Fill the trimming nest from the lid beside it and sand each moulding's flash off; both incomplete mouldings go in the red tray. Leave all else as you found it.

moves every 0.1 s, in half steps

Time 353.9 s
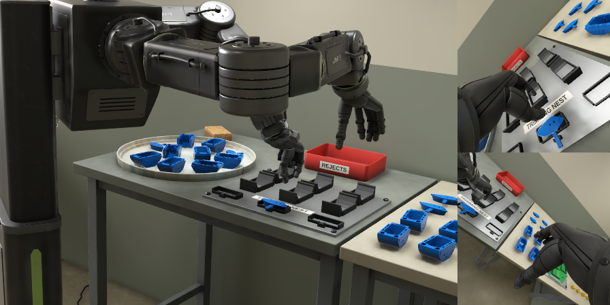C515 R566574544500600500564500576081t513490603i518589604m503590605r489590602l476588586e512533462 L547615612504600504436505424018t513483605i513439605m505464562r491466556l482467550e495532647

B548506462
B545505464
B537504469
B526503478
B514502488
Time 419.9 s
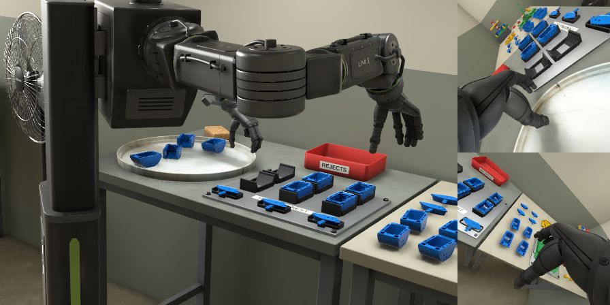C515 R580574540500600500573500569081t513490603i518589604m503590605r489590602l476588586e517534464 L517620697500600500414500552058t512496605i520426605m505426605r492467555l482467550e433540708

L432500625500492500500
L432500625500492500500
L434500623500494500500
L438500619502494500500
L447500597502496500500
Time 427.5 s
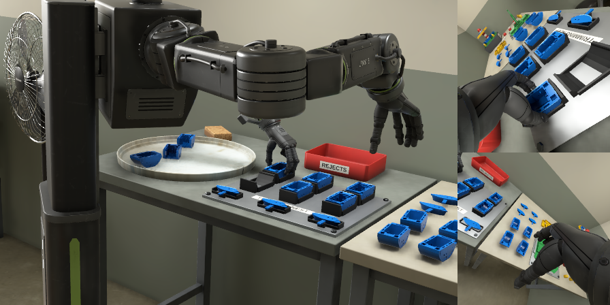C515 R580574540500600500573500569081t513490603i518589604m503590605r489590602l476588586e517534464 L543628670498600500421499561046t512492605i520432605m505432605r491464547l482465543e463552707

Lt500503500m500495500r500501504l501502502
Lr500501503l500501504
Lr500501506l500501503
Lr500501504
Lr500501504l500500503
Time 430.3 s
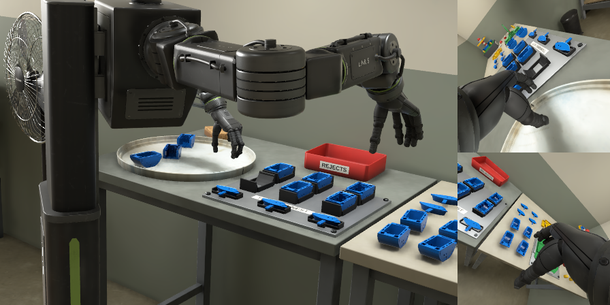C515 R580574540500600500573500569081t513490603i518589604m503590605r489590602l476588586e517534464 L505620678499600500424500565057t512495605i520425605m505426605r492466556l482467550e427538706

L352502532500506500500e389454454
L352500532500508500500e391456444
L352500530498508500500e395462436
L352502530498506500500
L354500530500506500500
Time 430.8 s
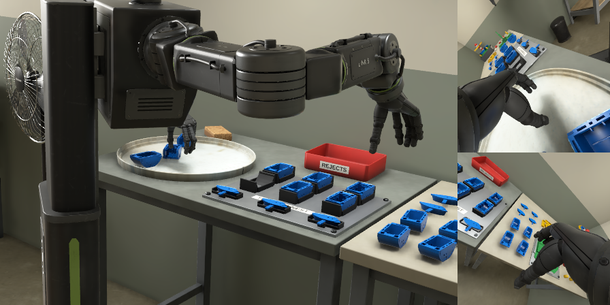C515 R580574540500600500573500569081t513490603i518589604m503590605r489590602l476588586e518534464 L470620686500600500427501569057t512495605i520425605m505426605r492466556l482467550e402529694

L360500530500506500500
L382502524
L412502519
L450502511500502502500
L478500506
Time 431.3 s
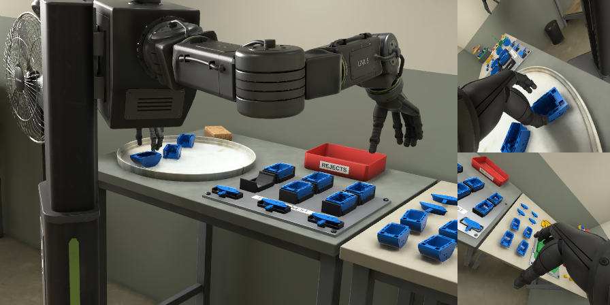C515 R580574540500600500573499569081t513490603i518589604m503590605r489590602l476588586e518534465 L450620690501600500429501571057t512495605i520425605m505426605r492466556l482467550e390526681

hold
hold
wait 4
L500500500
hold
hold
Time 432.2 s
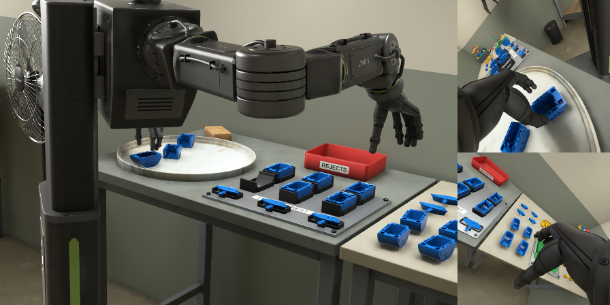C515 R580574540500600500573500569081t513490603i518589604m503590605r489590602l476588586e518534465 L449620691500600500429500571057t512495605i520425605m505426605r492466556l482467550e390526681

L498518500
L496536500t500498500i500502500m500503500
L498544500t500496500i500505500m500505500
L498538500m500505500
L500526500t500496500i500505500m500505500
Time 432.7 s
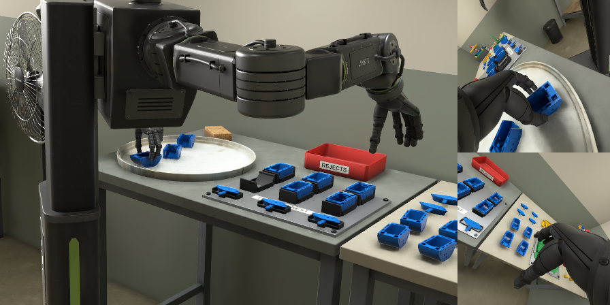C515 R580574540500600500573500569081t513490603i518589604m503590605r489590602l476588586e518534464 L449628691500600499429500571049t512492605i520430605m505431605r492466556l482467550e392530684

L498516500t500496500i500505500m500505500
Lt500496500i500505500m500505500
Lt500496500i500505500m500505500
Lt500498500i499501500m500501500
Lt501492499i499503499m500503499r500500498l500500499
Lt501485498i499506499m500506498l500500498
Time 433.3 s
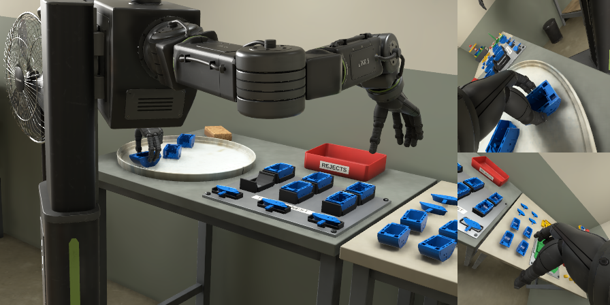C515 R580574540500600500573500569081t513490603i518589604m503590605r489590602l476588586e518534464 L449629691500600500429500571043t512490605i520434605m505434605r492466555l482467550e392531685

Lt501484498m500507498r500500497l501500498
Lt501484498i500509499m500508498l501500498
Lr500500498l501500498
Lr500500498
L500496498i499508499m499508498r500500498l500500498
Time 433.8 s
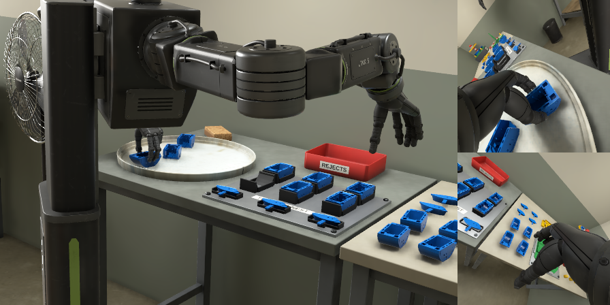C515 R580574540500600500573500569081t513490603i518589604m503590605r489590602l476588586e518534465 L449629691500600500429500571041t513489605i521435605m506435605r492466551l483467547e392531685

L500480498
L502460498r500500498l500500498
L512442496
L532438492
L566450485502498500500r500499498l500499499
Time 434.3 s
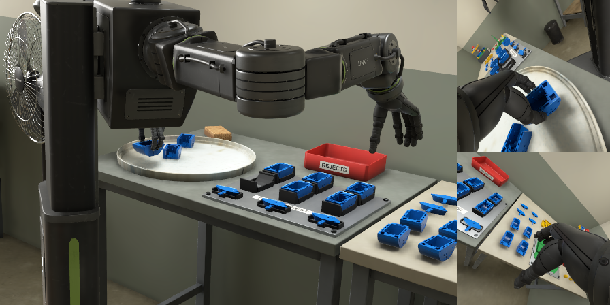C515 R580574540500600500573499569081t513490603i518589604m503590605r489590602l476588586e518534464 L453619690500600500429500571041t513489605i520435605m505435605r492466549l482467544e391526682

L602468479502496502500
L626486472504496502500
L636494468504494504500
L635498462504494504500
L635498454504492502500
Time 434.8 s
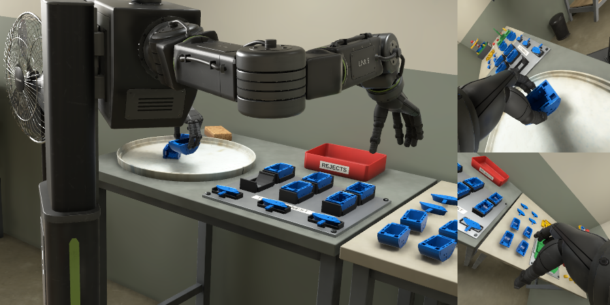C515 R580574540500600500573500569081t513490603i518589604m503590605r489590602l476588586e518534465 L480617684496600503427495568041t513489605i520435605m505435605r492466548l482466544e405527695

L631500444504492502500
L627498432504492502500
L621498424504492502500
L617498416504492502500
L611498410504494502500
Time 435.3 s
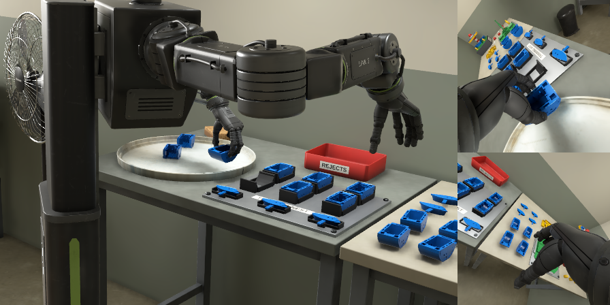C515 R580574540500600500573500569081t513490603i518589604m503590605r489590602l476588586e518534464 L507617668492600505423491564041t513489605i520435605m505435605r492466548l482466544e429539707

L607500406504494502500e632564516
L599508407504494502500t500484497r500499499l500499499e636560504
L587516415504494500500e628554492
L563528437502496500500
L537536463
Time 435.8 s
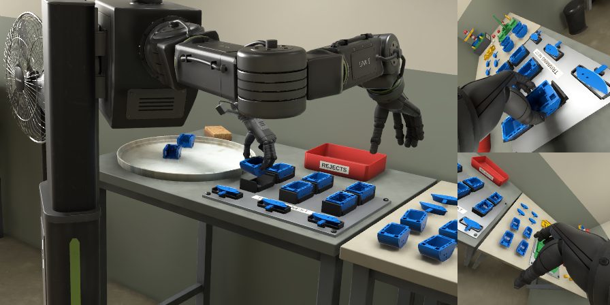C515 R581574540500600500573500569081t513490603i518589604m503590605r489590602l476588586e517534464 L526620650490599507421488560041t512489604i520435605m505435605r492465547l482465543e456552708

L514530484
hold
L498504500
hold
hold
L500500500
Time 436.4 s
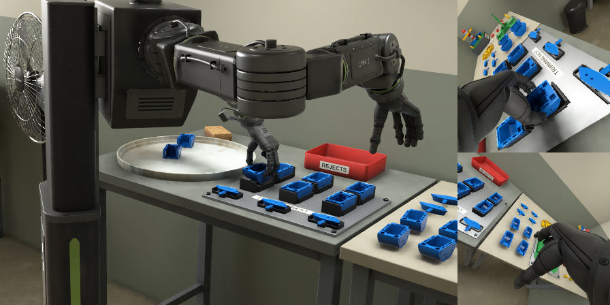C515 R580574540500600500573500569081t513490603i518589604m503590605r489590602l476588586e517534464 L528623649491599507421488560041t512489604i520435605m505435605r492465547l482465543e459555707

L502502500500498502500
L502506500
L500510498
L500510498498500500500
L500508498498500496500
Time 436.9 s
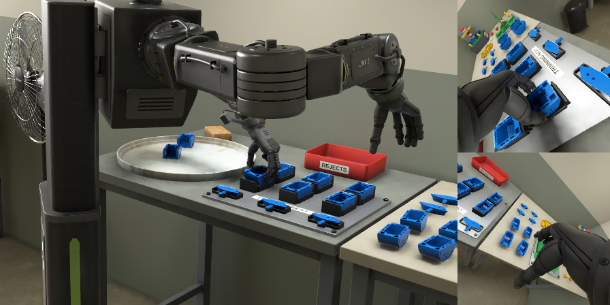C515 R580574540500600500573500569081t513490603i518589604m503590605r489590602l476588586e517534464 L528625649490599506421488560041t512489604i520435605m505435605r492465547l482465543e460556706

L498510500494500490500
L494512504490500486500
L492512504490500486500
L492510504492500488500t501487499i500505500m500506499r500499500
L494508502t500496500i500502500m500502500
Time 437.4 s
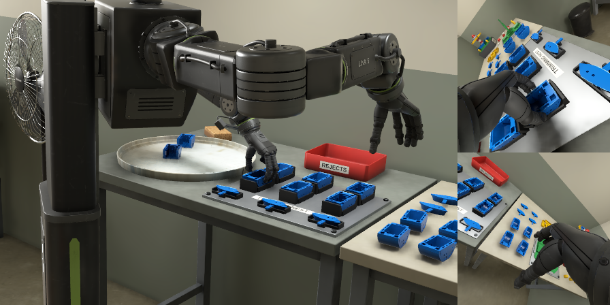C515 R580574540500600500573500569081t513490603i518589604m503590605r489590602l476588586e517534464 L528627649498600500420499560041t512489604i520435605m505435605r492464547l482465543e456556707

Lt500501500i500499500m500499500r500501500
Lt500501500m500499500r500501500
Lt500502500i500498500m500498500
Lt500502500i500498500m500498500
Lt500505500i500494500m500494500r500500501l500501501
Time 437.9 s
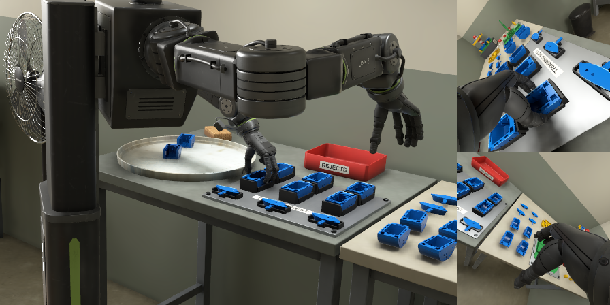C515 R580574540500600500573500569081t513490603i518589604m503590605r489590602l476588586e517534464 L527628649499600500420499560047t511492604i520432605m505432605r492465547l482465543e455556707

Lt501503500r500501503
Lt501501500r500501506l500502504
Ll500501503
Ll501501505
Lr500500502
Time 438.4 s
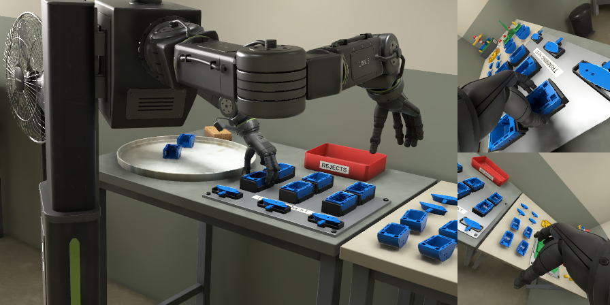C515 R580574540500600500573500569081t513490603i518589604m503590605r489590602l476588586e517534464 L527628649499600500420499560054t512494604i520428605m505428605r492466553l482467548e455556707

Ll500500501
Lr500500502l500500501
Ll500500501
hold
L498494500
L498474500
L498450500
L498434500
